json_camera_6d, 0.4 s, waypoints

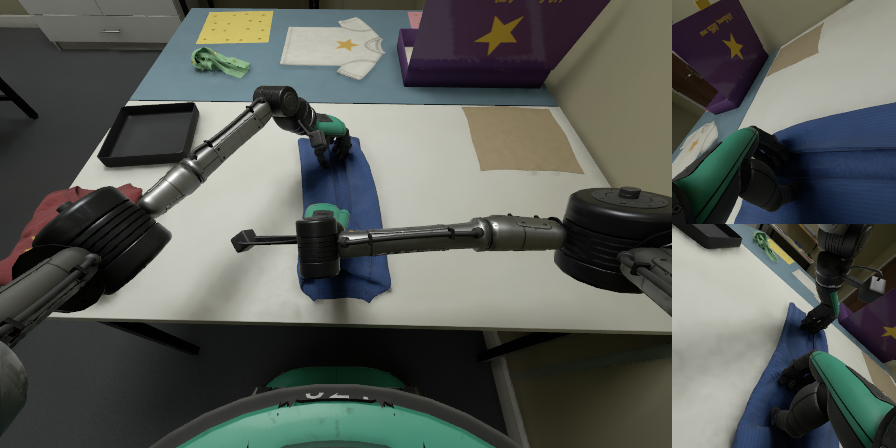R -33 37 566, 0 51 86, 3 -86 51, 32, tips 15 23 124, 21 70 126, 4 70 125, -13 71 122, -28 72 109. L -7 -157 690, 3 52 85, -81 51 -29, 31, tips 15 -24 125, 21 -70 125, 4 -70 125, -12 -71 122, -28 -73 109. Base. Head 0 51. Camera 1296, 0 -54 -84
{"right": {"position": [-0.033, 0.037, 0.566], "rotation": [-1.000, -0.021, 0.016, 0.026, -0.858, 0.513], "gripper": 0.032, "thumb": [0.015, 0.023, 0.124], "index": [0.021, 0.070, 0.126], "middle": [0.004, 0.070, 0.125], "ring": [-0.013, 0.071, 0.122], "little": [-0.028, 0.072, 0.109]}, "left": {"position": [-0.007, -0.157, 0.690], "rotation": [0.585, 0.682, -0.438, -0.810, 0.511, -0.287], "gripper": 0.031, "thumb": [0.015, -0.024, 0.125], "index": [0.021, -0.070, 0.125], "middle": [0.004, -0.070, 0.125], "ring": [-0.012, -0.071, 0.122], "little": [-0.028, -0.073, 0.109]}, "base": [0.000, 0.000, 0.000], "head": [0.001, 0.892]}

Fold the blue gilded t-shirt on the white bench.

{"right": {"position": [-0.040, 0.034, 0.569], "rotation": [-0.996, -0.071, 0.047, 0.085, -0.855, 0.512], "gripper": 0.031, "thumb": [0.016, 0.023, 0.125], "index": [0.021, 0.070, 0.126], "middle": [0.005, 0.071, 0.125], "ring": [-0.013, 0.070, 0.122], "little": [-0.028, 0.073, 0.109]}, "left": {"position": [-0.001, -0.157, 0.692], "rotation": [0.538, 0.707, -0.459, -0.842, 0.473, -0.258], "gripper": 0.030, "thumb": [0.015, -0.025, 0.124], "index": [0.021, -0.070, 0.125], "middle": [0.004, -0.070, 0.126], "ring": [-0.012, -0.070, 0.122], "little": [-0.028, -0.072, 0.109]}, "base": [0.000, 0.000, 0.000], "head": [0.001, 0.891]}
